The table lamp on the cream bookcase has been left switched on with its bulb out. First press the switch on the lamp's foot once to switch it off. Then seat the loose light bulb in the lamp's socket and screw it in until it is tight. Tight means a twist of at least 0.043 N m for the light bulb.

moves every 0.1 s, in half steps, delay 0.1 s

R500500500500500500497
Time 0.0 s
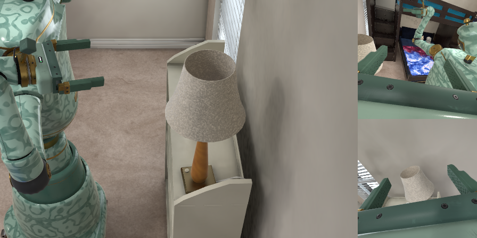C545 R460671461593510535534512407110e419738435 L479678600472507404404497528110e463738665

R508504500498502498500
R524512500496506494491
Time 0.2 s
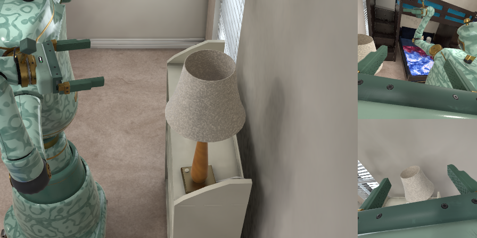C545 R461672461593509535534511407110e420738435 L479678599472507404404497528110e462738665

R550526500492510490500 L498498500
R574538500488514488484
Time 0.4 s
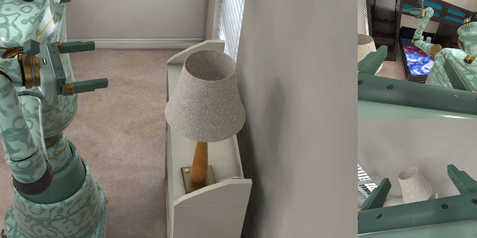C545 R468675461595506530530506405094e422742437 L479678599472507404404497528110e463738665

R586548501484518482500
R586554505480518478492
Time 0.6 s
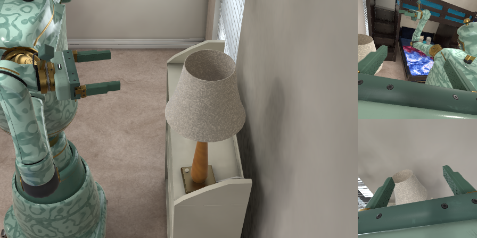C545 R475679461597503525525501403094e425749440 L479677599472507404404497528110e463738665

R582558509478516476500e536596560
R576558512476516474492
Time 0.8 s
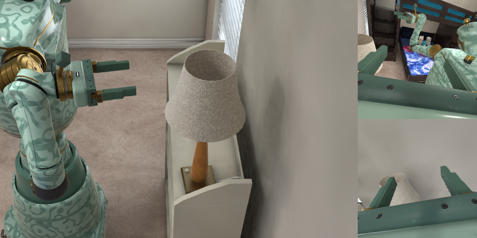C545 R484685461598497519519491402086e429759446 L479677599472507404404497528110e463738665

R568560514474514474500
R562562514474514474492
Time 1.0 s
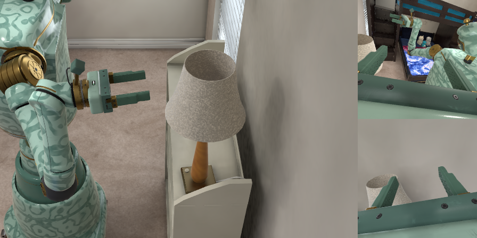C545 R493693463598488514511478403070e431770454 L479678599472507404404497528110e463738665

R558566512474512476500
R556570510472512476492
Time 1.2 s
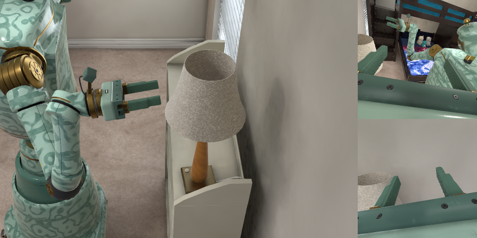C545 R499700464597481511504468405062e431779463 L479677599472507404404497528110e463738665

R556576510472514478500e483578602
R554580510472516480490e475568600
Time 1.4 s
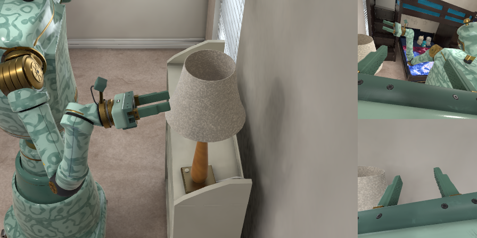C545 R504706465597475509499460408062e429788473 L479678599472507404404497528110e463738665

R554586510472516482500e467556590
R552590510472516482490e458544576
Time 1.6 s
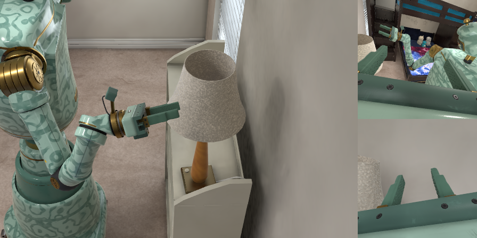C545 R511718466595469506489449415042e425794483 L479678600472507404404497528110e463738665

R550592508472518484500e456534560
R548594508472518486485e456524538
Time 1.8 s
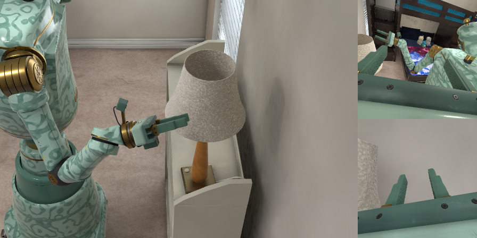C545 R516727467593464503480441421029e421797489 L479677599472507404404497528110e463738665

R546596504474516492500
R546598500476516496483
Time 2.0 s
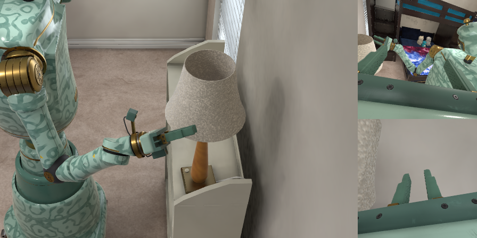C545 R520735468593462502476437426027e416799491 L479678600472507404404497528110e463738665

R546600492476514502500e468498468
R546604488478512506490e482494468
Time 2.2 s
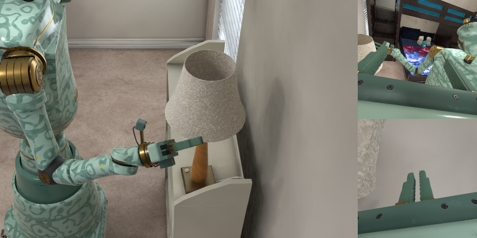C545 R526748467593463500472429435000e413799488 L479677600472507404404497528110e463738665

R546604484486514508500e504500508
R546602484496520506500
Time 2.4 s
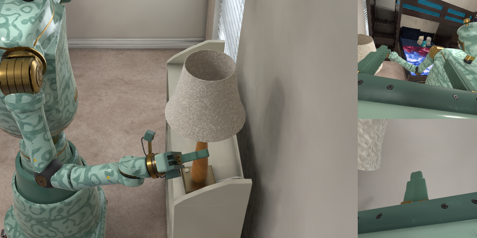C545 R530756465594465498471426439000e413799488 L479677599472507404404497528110e463738665

R542592488508522504500
R536582494520522502500
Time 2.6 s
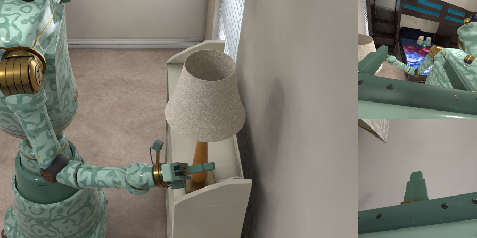C545 R536769464593466488466428439000e418800498 L479678600472507404404497528110e462738665

R528568492530520502500
R522556490534518502500
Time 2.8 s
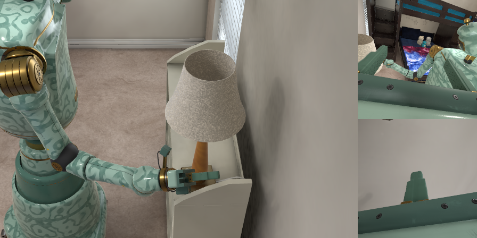C545 R538776463592469478462435434000e423799508 L479678600472507404404497528110e462738665

R516546486536514504500 L498500500
R510540482538510504500
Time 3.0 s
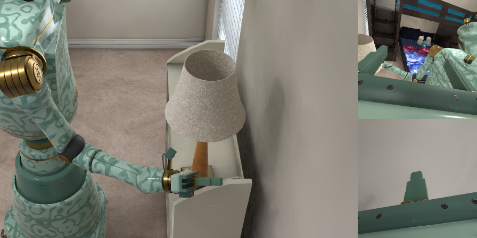C545 R540780461592473470460444427000e426798514 L479678600472507404404497528110e462738665

R496544492538506506500
R484556516534502510500
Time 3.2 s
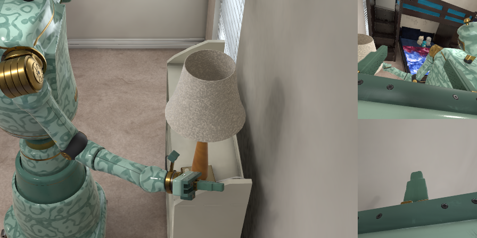C545 R540784461591478466460451422000e426798514 L479678600472507404404497528110e462738665

R470562544526500516500
R460562568516496518500
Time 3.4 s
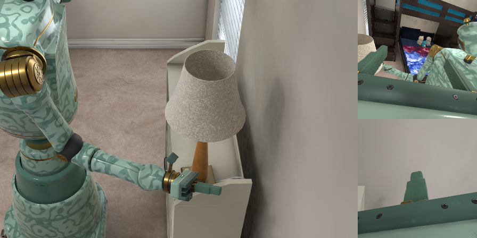C545 R537790465592486464462457418000e419801510 L479678600472507404404497528110e462738665

R453560580512494522500
R453554580512490528500
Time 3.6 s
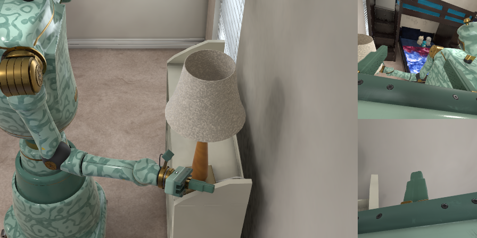C545 R531798475594497466468458415000e409802504 L479678600472507404404497528110e462738665

R458546570512486532500
R468536558512482532500
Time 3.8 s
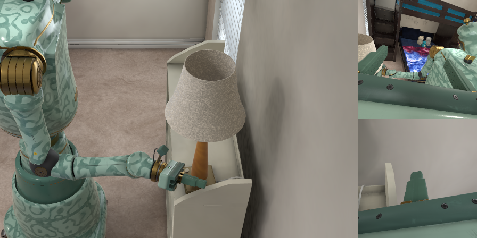C545 R528801480595506470475459412000e403802496 L479678600472507404404497528110e462738665

R476524546512478532500
R482518540510476532500
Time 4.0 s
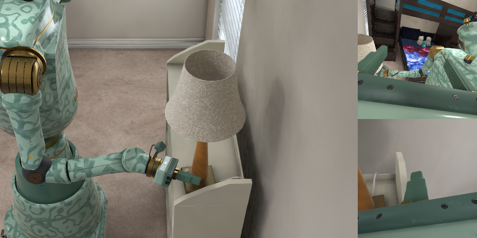C545 R525805486595521479488461409000e401800487 L479678600472507404404497528110e462738665

R482516538510476532500
R482514538510474530500
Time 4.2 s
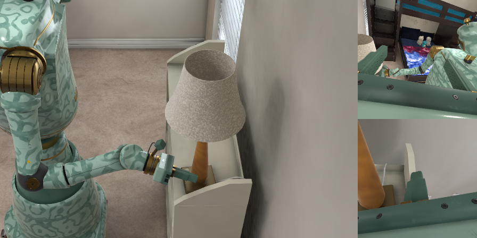C545 R523806489594529485497463407000e402797479 L479678600472507404404497528110e462738665

R480510538508472528500
R476510538508472528500e521452420
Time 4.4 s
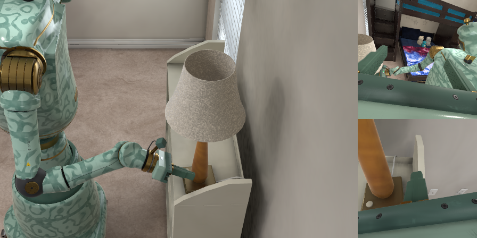C545 R521808494591542497512467406000e403793471 L479678600472507404404497528110e462738665

R474510538510474528500e526450424
R472510540512474528500e526452436
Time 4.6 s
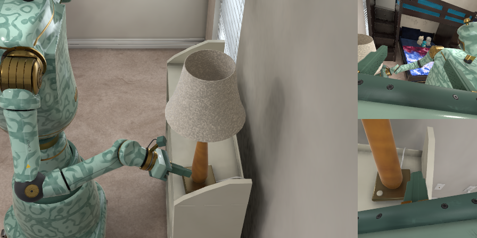C545 R518810498586551507523473407000e405788464 L479678600472507404404497528110e462738665

R468510544512474528500
R466508548514474526500
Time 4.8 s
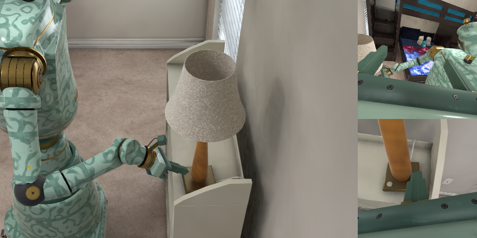C545 R514812503579558516534479408000e407784459 L479678600472507404404497528110e463738665

R464508550518476526500
R466506550520478524500
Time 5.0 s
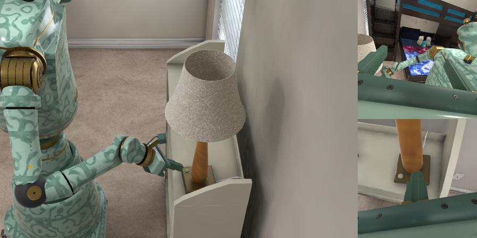C545 R510813508572564526543489410000e409780455 L479678600472507404404497528110e463738665

R474504544516482518500
R482500532512488512500
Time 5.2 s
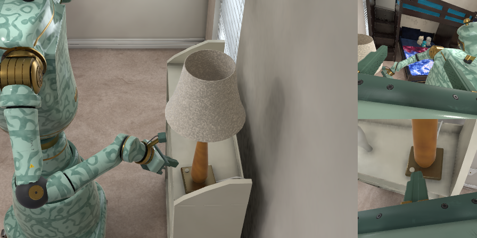C545 R508814512567566532547495412000e411778453 L479678600472507404404497528110e463738665

R490498520508492506500
hold
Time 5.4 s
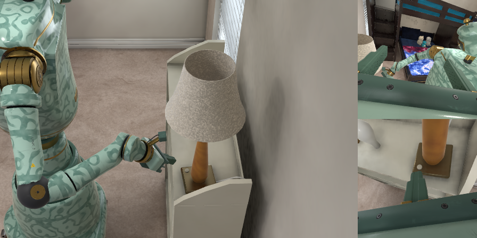C545 R506814514564567537550499413000e412777452 L479678600472507404404497528110e463738665

hold
hold
